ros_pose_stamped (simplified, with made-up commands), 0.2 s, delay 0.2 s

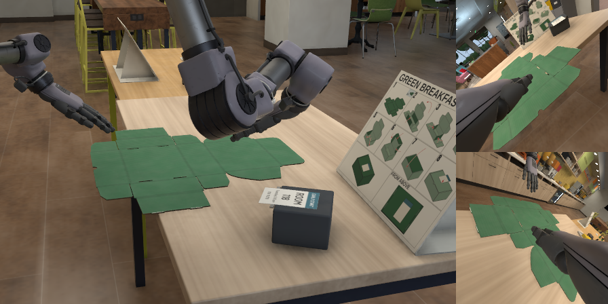R 339 -291 896, -1 -4 -100, 16 99 -4, 29, tips 55 104 74, 30 143 97, 5 153 102, -20 144 97, -44 120 88. L 165 187 893, -3 2 -100, -68 74 3, 29, tips 55 -104 74, 30 -143 97, 5 -153 102, -20 -144 98, -44 -122 85. Base. Camera -698 -852 1345, 78 51 -35, 55 -84 1
right_pose: {position: {x: 0.3392, y: -0.2908, z: 0.8965}, orientation: {x: -0.080, y: -0.997, z: 0.022, w: 0.004}}
right_gripper: {position: 0.0293}
right_thumb: {thumb_x: 0.0552, thumb_y: 0.1040, thumb_z: 0.0741}
right_index: {index_x: 0.0303, index_y: 0.1433, index_z: 0.0966}
right_middle: {middle_x: 0.0050, middle_y: 0.1532, middle_z: 0.1019}
right_ring: {ring_x: -0.0201, ring_y: 0.1444, ring_z: 0.0973}
right_little: {little_x: -0.0438, little_y: 0.1200, little_z: 0.0882}
left_pose: {position: {x: 0.1650, y: 0.1871, z: 0.8926}, orientation: {x: 0.362, y: -0.932, z: -0.015, w: 0.009}}
left_gripper: {position: 0.0293}
left_thumb: {thumb_x: 0.0551, thumb_y: -0.1040, thumb_z: 0.0742}
left_index: {index_x: 0.0303, index_y: -0.1435, index_z: 0.0971}
left_middle: {middle_x: 0.0050, middle_y: -0.1531, middle_z: 0.1022}
left_ring: {ring_x: -0.0201, ring_y: -0.1445, ring_z: 0.0978}
left_little: {little_x: -0.0443, little_y: -0.1222, little_z: 0.0850}
base: {forward: 0.0000, left: 0.0000, turn_left: 0.000}

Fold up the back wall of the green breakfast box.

right_pose: {position: {x: 0.3396, y: -0.2910, z: 0.8966}, orientation: {x: -0.079, y: -0.997, z: 0.024, w: 0.004}}
right_gripper: {position: 0.0294}
right_index: {index_x: 0.0302, index_y: 0.1433, index_z: 0.0966}
right_middle: {middle_x: 0.0050, middle_y: 0.1534, middle_z: 0.1018}
right_ring: {ring_x: -0.0196, ring_y: 0.1445, ring_z: 0.0972}
right_little: {little_x: -0.0439, little_y: 0.1212, little_z: 0.0858}
left_pose: {position: {x: 0.1651, y: 0.1875, z: 0.8927}, orientation: {x: 0.363, y: -0.932, z: -0.014, w: 0.008}}
left_gripper: {position: 0.0290}
left_index: {index_x: 0.0298, index_y: -0.1427, index_z: 0.0975}
left_middle: {middle_x: 0.0050, middle_y: -0.1532, middle_z: 0.1020}
left_ring: {ring_x: -0.0200, ring_y: -0.1436, ring_z: 0.0983}
left_little: {little_x: -0.0445, little_y: -0.1221, little_z: 0.0850}
base: {forward: -0.0006, left: 0.0342, turn_left: -0.156}
